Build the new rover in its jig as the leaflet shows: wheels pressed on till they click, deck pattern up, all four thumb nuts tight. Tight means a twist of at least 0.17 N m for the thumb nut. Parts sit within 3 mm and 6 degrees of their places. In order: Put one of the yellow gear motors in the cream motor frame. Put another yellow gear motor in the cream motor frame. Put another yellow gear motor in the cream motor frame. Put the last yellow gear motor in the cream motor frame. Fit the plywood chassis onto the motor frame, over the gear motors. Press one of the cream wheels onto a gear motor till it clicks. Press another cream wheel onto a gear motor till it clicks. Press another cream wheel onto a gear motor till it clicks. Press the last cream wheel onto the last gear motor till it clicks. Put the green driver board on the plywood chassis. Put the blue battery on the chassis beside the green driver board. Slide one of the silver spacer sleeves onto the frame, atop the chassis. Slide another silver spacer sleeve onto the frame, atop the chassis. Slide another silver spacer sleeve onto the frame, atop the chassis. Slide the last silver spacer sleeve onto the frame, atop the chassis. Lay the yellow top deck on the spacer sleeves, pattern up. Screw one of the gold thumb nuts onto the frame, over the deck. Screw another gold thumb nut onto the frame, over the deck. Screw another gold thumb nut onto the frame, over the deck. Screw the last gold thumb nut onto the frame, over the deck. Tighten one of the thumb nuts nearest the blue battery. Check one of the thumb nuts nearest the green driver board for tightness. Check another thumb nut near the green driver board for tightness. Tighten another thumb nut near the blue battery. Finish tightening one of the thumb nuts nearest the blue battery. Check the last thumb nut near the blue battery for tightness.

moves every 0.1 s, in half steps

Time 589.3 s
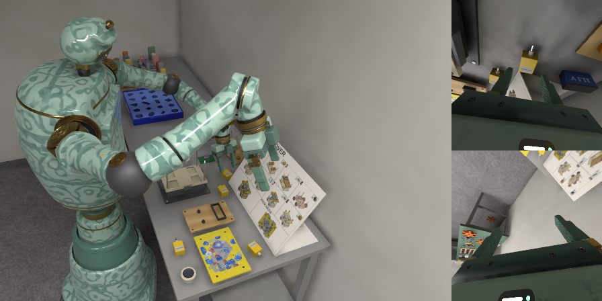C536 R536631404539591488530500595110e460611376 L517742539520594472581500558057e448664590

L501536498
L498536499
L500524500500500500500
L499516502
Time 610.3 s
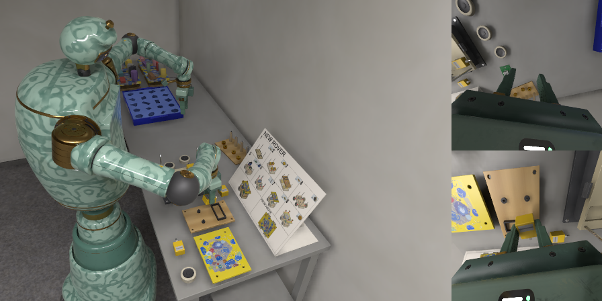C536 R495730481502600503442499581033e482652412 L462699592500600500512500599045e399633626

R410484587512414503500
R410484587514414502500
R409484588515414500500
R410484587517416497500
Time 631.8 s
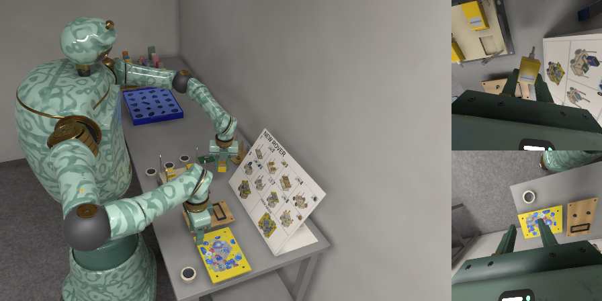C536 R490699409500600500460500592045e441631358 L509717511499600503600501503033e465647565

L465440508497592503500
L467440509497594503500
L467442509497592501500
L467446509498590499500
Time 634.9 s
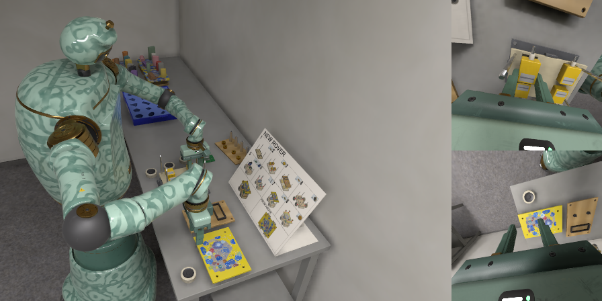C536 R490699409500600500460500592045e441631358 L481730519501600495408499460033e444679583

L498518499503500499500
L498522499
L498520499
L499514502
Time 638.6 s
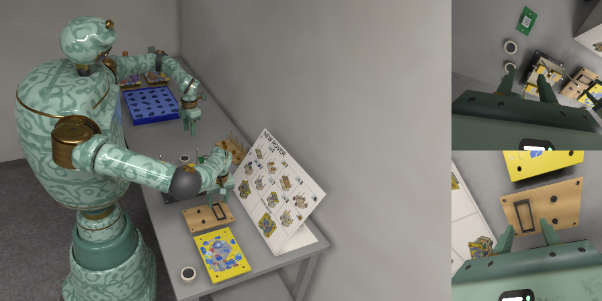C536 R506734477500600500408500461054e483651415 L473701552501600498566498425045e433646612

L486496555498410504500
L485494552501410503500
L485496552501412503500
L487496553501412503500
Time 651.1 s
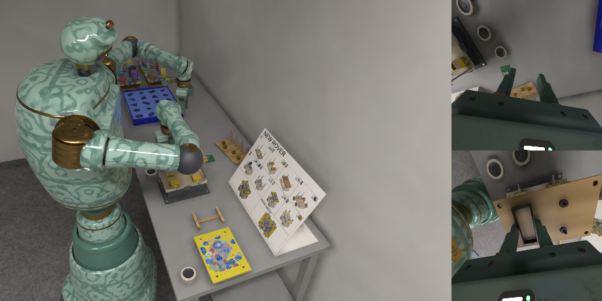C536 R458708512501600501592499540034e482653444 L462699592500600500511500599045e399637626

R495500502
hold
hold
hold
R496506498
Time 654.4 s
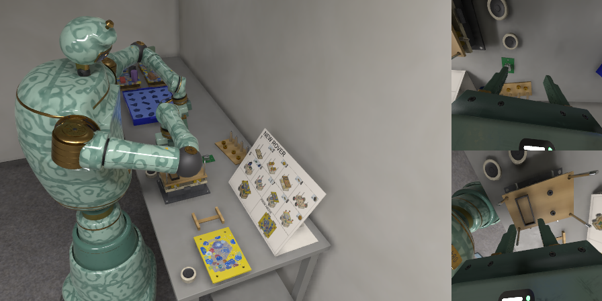C536 R459708510501600501595499531045e482653442 L465712577515598510469495595074e409643623

R516462450500564500500 L508580433503452475500
R519482438502580501500 L506586452502466481500e556554468
R520492432501588503500 L503588469500478487500e537550473
R521496430501590503500 L501578483
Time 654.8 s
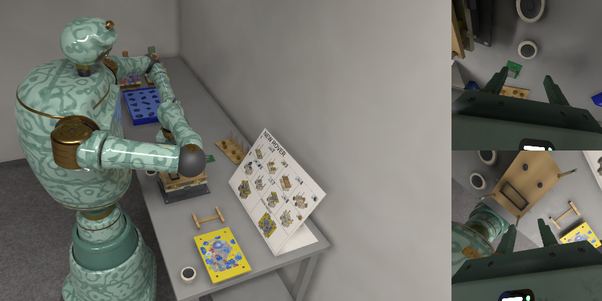C536 R462703500501600501599499485045e485644429 L467728567524596517446499584074e421654617

R522496433499590502500 L501562494
R520496432500590500500e495476429 L500538500500500500500
R521496430500590500500 L499518502
R522496429502590501500
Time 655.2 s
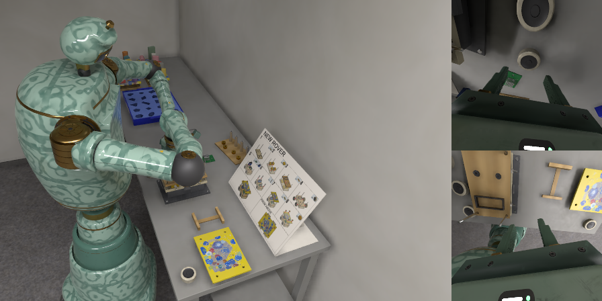C536 R467702483501600501562500422045e484638414 L467739565525595517444500583074e422659615

R521496430501590503500 L498502499
R520496432499590502500
R522496433500590500500
R523496431500590500500
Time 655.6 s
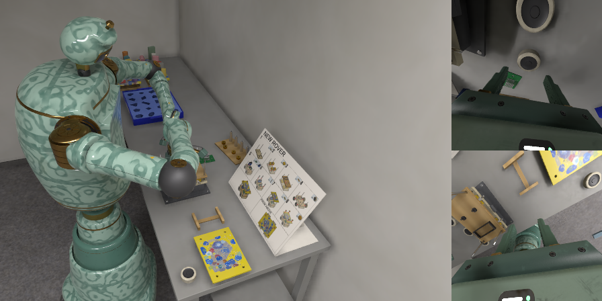C536 R472702469501600501500501400045e479634398 L467740565525595517444500583074e422659615

R521496430500590500500 L500498500
R521496430500590500500
R521496430502590501500
R521496430501590503500
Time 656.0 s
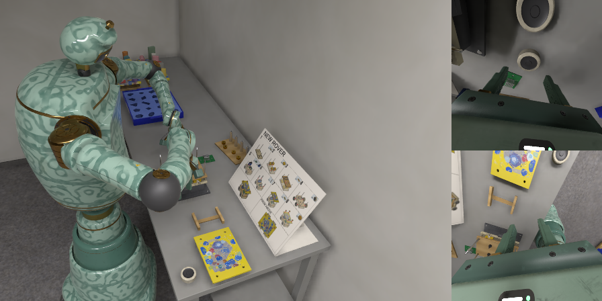C536 R476701454501600501438502422045e471630384 L467740565525595517444500583074e422659615

R521496430499588502500
R520496432500588500500
R520496432500588500500
R521496430500588500500
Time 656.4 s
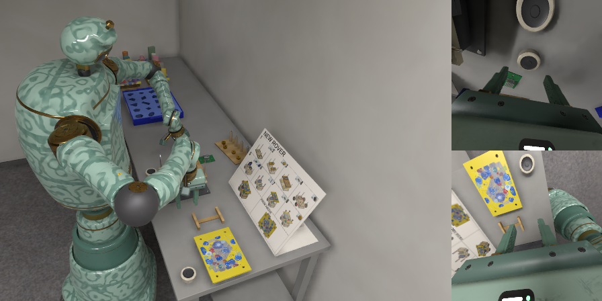C536 R480700442500600501405501468045e461629372 L467740565525595517444500583074e422659615

R521496430500590500500
R520496432500590500500
R520496432499588502500
R519494429499590502500
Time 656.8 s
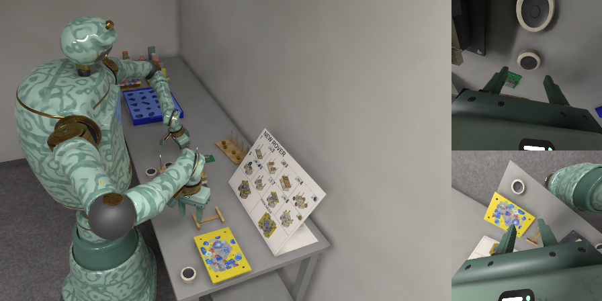C536 R484700427500600501406500534045e450630364 L467740565525595517444500583074e422659615

R520494432498588499500
R517496438498580499500
R515498448500570500500
R510498463500550500500
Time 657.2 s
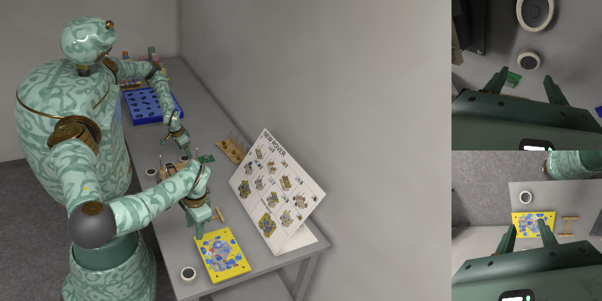C536 R489699412500600500448500585045e443631359 L467740565525595517444500583074e422659615

R506498476498530499500
R503498488498514499500
hold
hold
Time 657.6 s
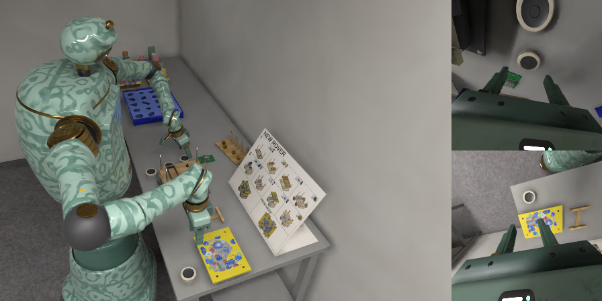C536 R490699409500600500460500592045e441631358 L467740565525595517444500583074e422659615

hold
L498504499
L496512500
L496522500
L496532500
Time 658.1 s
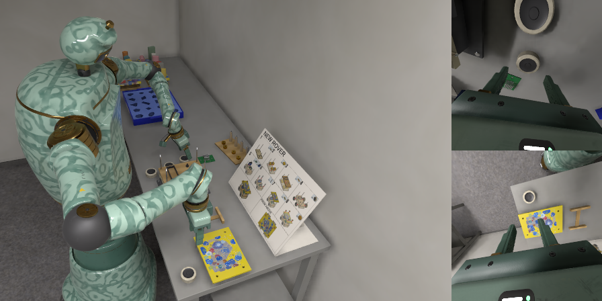C536 R490699409500600500460500592045e441631358 L466742565525595518444500583074e422660615

L495536498
L496534498
L497524501
L497514501
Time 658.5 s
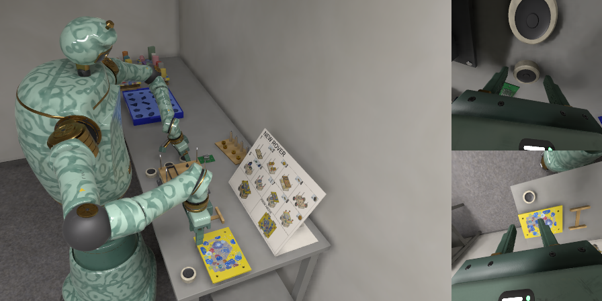C536 R490699409500600500460500592045e441631358 L466749565525595518444500583074e422664613

L498506499
hold
hold
L500500500500500500464
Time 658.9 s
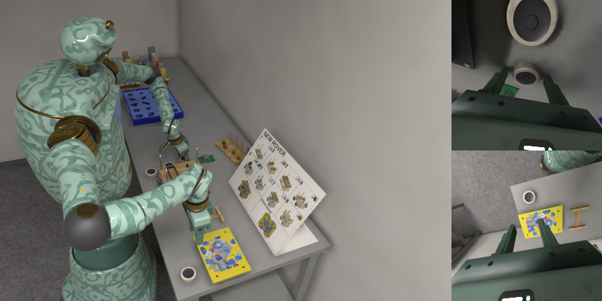C536 R490699409500600500460500592045e441631358 L465750565525595517444500583074e422664613

hold
hold
hold
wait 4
L498490499498498499500
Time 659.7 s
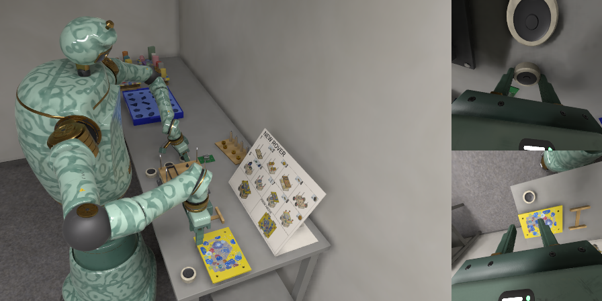C536 R490699409500600500460500592045e441631358 L465750565525595517444500583050e422664613

L499480497495494498500
L501472494483488494500
L503472488470478493500
L503476484455466493500
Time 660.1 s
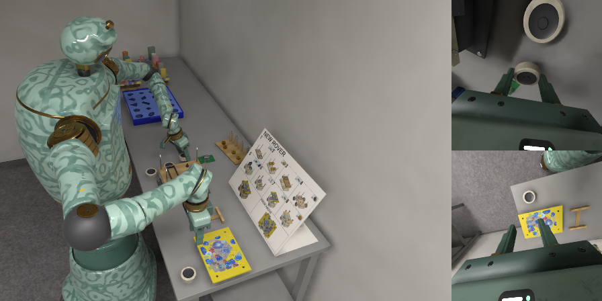C536 R490699409500600500460500592045e441631358 L466745563528596505434515574050e418662616

L504482477442458493500e450476528
L504486476434454496500e449476525
L504488476431452502500
L503488475428454509500
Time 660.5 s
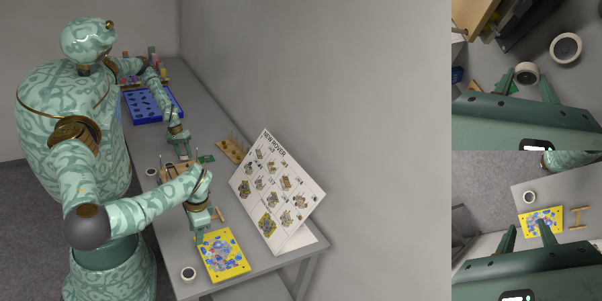C536 R490699409500600500460500592045e441631358 L467742558532590471415541533050e408657621

L503488475428456513500
L505488480436462515500
L503490484446470517500
L502490486450474519500e489510499
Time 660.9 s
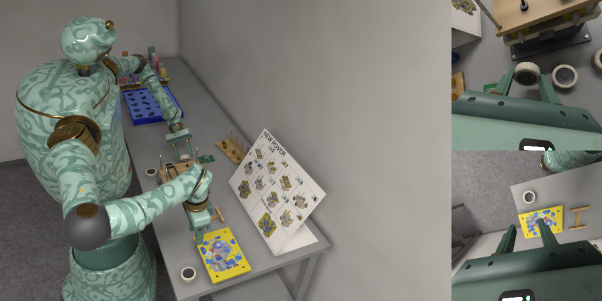C536 R490699409500600500460500592045e441631358 L467740553534575443407535491050e404656622

L504490486451476520500e476530496
L502490486452478522500e469544490
L501488483449480525500e473546488
L499486482445482530500e475552482
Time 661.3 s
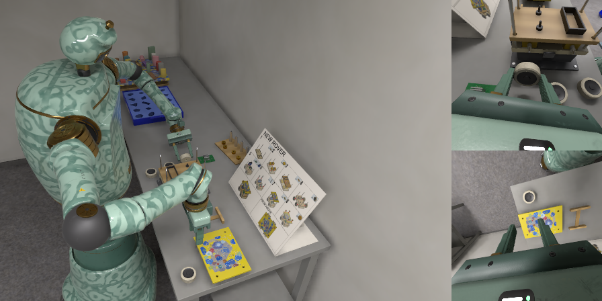C536 R490699409500600500460500592045e441631358 L468738550533556424406511468050e399663621

L502484481440482536500e477562474
L502486486445484534500e480560471
L501488489457490527500e485550475
L499492493475494515500e490532482
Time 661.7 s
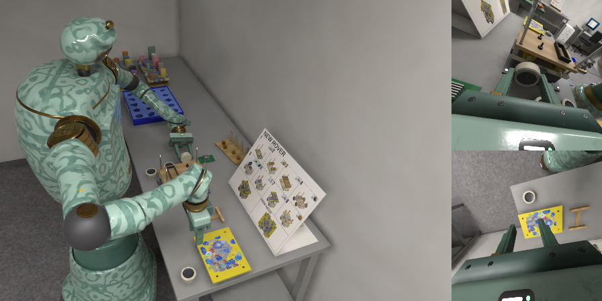C536 R490699409500600500460500592045e441631358 L468735548531534411411478461050e395675615

L500496496487498509500e494518489
hold
hold
hold
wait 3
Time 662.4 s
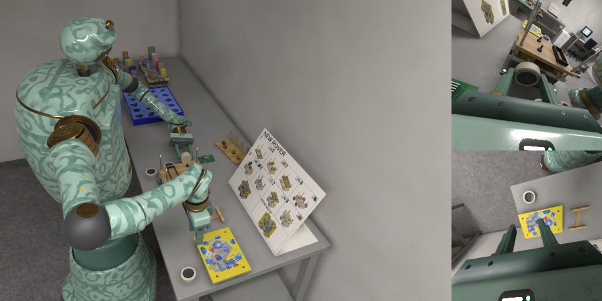C536 R490699409500600500460500592045e441631358 L468735547530531410412474461050e394677614

hold
L500500496
L502502490
L506502481e499520488
L509502476e497528483
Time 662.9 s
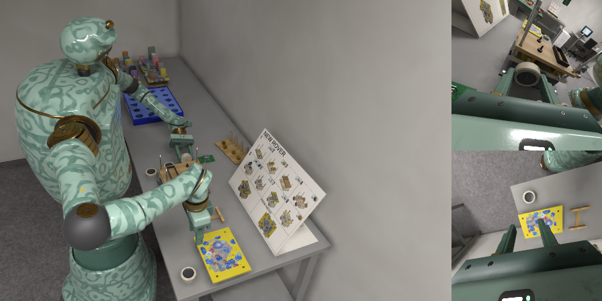C536 R490699409500600500460501592045e441631358 L469735545530531410412474461050e394679613

L507504475498500499500e499524484
L507502479e502518486
L507500485e501514489
L505500489e498510490
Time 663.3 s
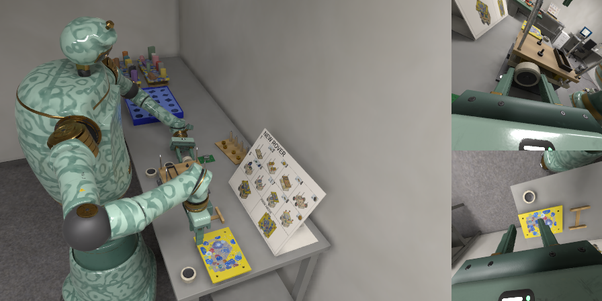C536 R490699409500600500460500592045e441631358 L470736541530531410411474462050e394683610

Le497508492
L501500494
hold
hold
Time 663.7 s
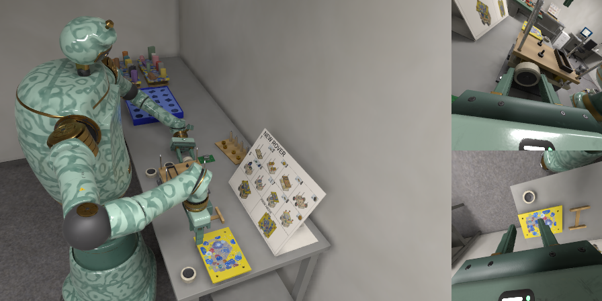C536 R490699409500600499460501592045e441631358 L471736540530530410411474461050e394684609

Le495508496
hold
L499502493e493510490
L499504493e493510490
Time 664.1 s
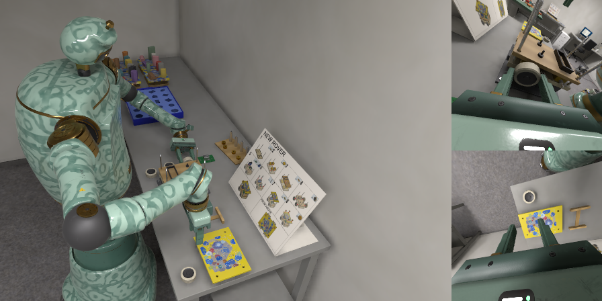C536 R490699409500600500460501592045e441631358 L471736540530530410411474462050e393686608

L497502497e495506496
L496500498502500501500e497500501
hold
L498496499
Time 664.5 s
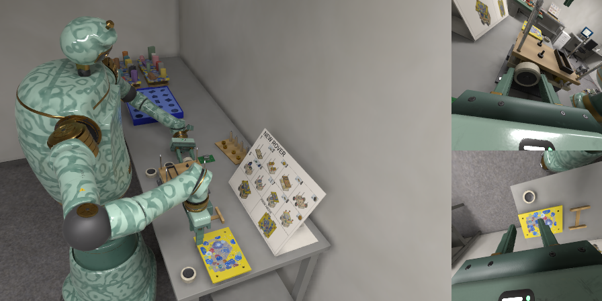C536 R490699409500600500460500592045e441631358 L471736539531531410412474461050e392686607

L500496500
L502496501
L502498501
L502502501
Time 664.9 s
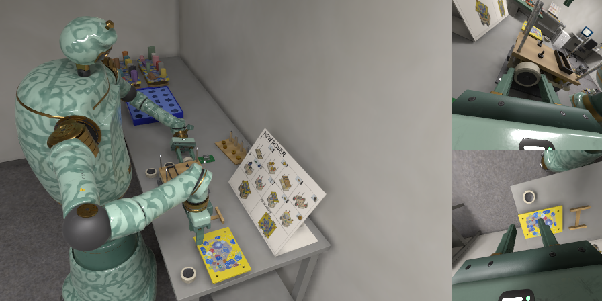C536 R490699409500600500460500592045e441631358 L471736539530531410412474461050e393686608

L499504502
L497504501
hold
L496504498
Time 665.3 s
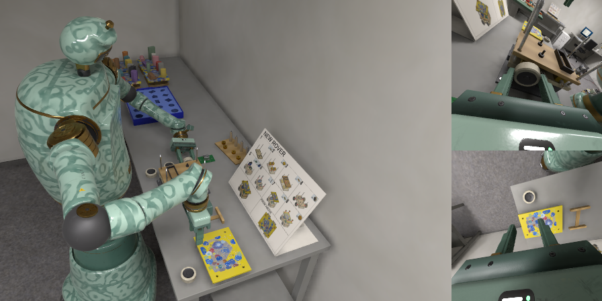C536 R490699409500600500460500592045e441631358 L471736540530531410412474461050e392686607

L496502498
L498498499
hold
hold
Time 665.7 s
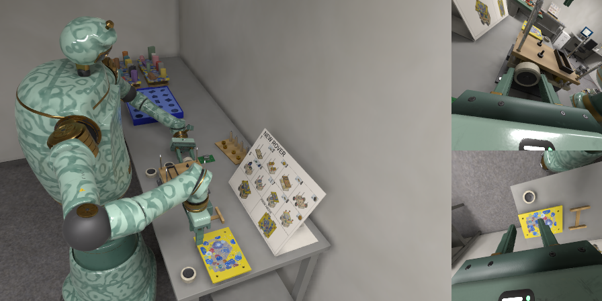C536 R490699409500600500460500592045e441631358 L471736539530531410412474461050e392686607

hold
L502500496
L504500491
L506500483
L507498479
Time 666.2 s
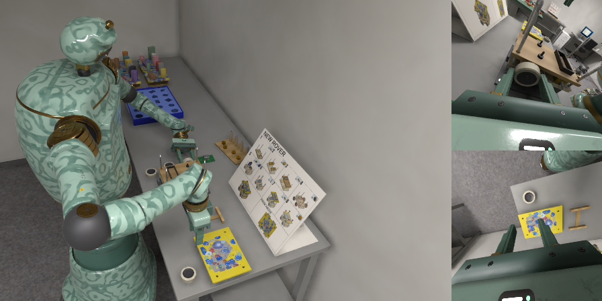C536 R490699409500600500460501592045e441631358 L472736538530531410412474461050e393687607

L507498479
L506500476
L506500476
hold
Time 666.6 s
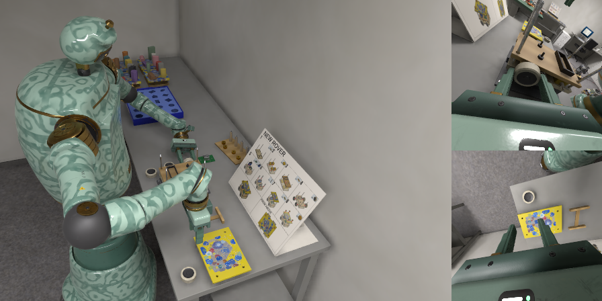C536 R490698410500600499460501592045e441631358 L472736538530531410412474461050e394687607

hold
L504500482
L502500486
L499500493
L495500502
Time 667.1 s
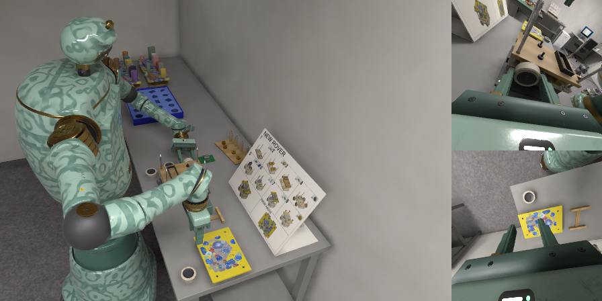C536 R490699409500600499460501592045e441631358 L472736538530531410411474461050e393687607

L495500506
L494500508
hold
L498500505
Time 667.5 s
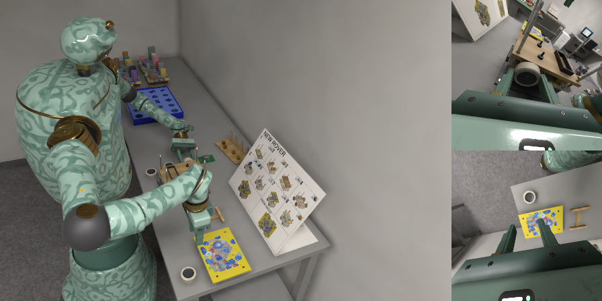C536 R490699409500600500460500592045e441631358 L471736538531531410412474461050e393686607

hold
hold
L497500503
L498500499500500500512
hold
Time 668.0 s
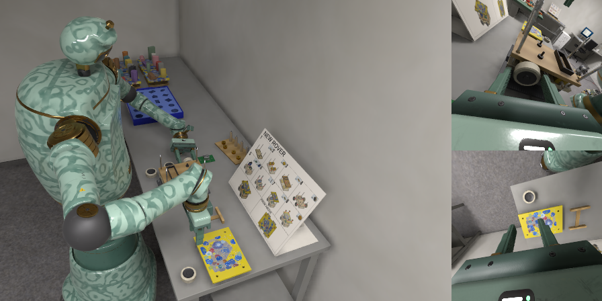C536 R490699409500600500460500592045e441631358 L471736538531531410412474461062e392687607

L500498500
hold
hold
hold
R497508501499508497529 L498498504
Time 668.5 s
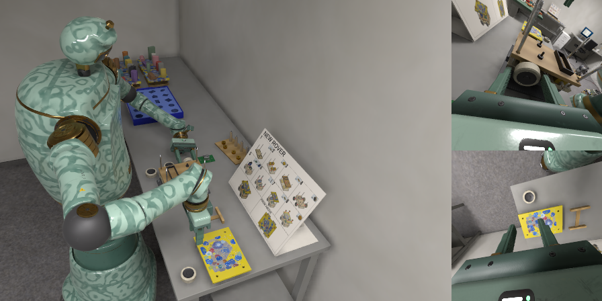C536 R490699409500600500460500592045e441631358 L471736538531531410412474461062e393687607

R496518500497518497500 L497498507
R494536499496536494500 L493496515
R492554499493552490500 L490494522
R489572499491568485500e516510507 L488482525503502497500
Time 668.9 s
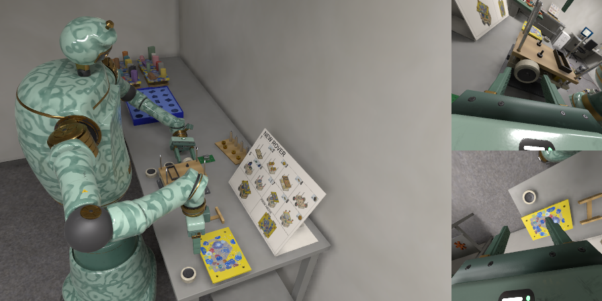C536 R489706409504600495484505599074e442633359 L470735541531531410412474461062e391685608

R487582500490578482500e528512515 L489470528510506492500
R487584500494582480500e528520515 L490460533523512479500
R486586498496582476500e526536516 L492454536536518470500
R487582499496578474500 L494456543547528460500
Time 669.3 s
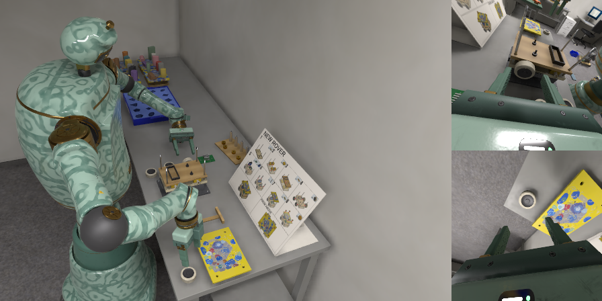C536 R486724409511598484543510590074e448638362 L468727548529541413406492465062e389675615

R487576500498574475500 L493462549556536453500
R488564501499560478500e522540519 L493466554560544450500
R491548500499546482500e513538515 L492464556560550455500
R494528499501528489500 L490464555558554458500
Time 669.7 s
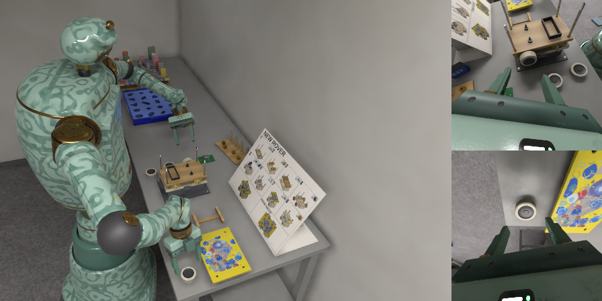C536 R484738409517595475579502562074e453646366 L467720559522566429406533501062e390661622

R497514501501514494500 L491464558557558462500
L490466557554562468500
L491464558554566472500
R498498499500500500500 L491462558552570478500
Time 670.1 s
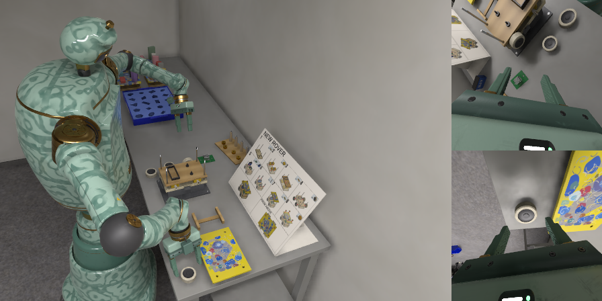C536 R483740409518595474582500557074e454647367 L465712572515587452430543557062e391652625

L491462558549572483500
L491462559549574489500
R500500500 L491462558547574493500
L492464551542570499500
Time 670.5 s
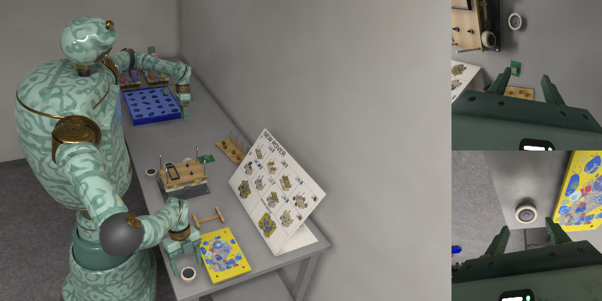C536 R483740409518595474582500557074e454647367 L463704585506598481476520595062e394650625

L491470544534560502500
L494478532525544503500
L495486520516528503500
L499494508507514503500
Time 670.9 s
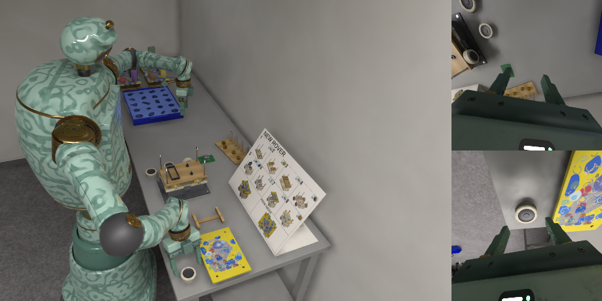C536 R483740409518595474582500557074e454647367 L462699592501600498508502600062e397650625

hold
hold
L498500499
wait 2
R500504500
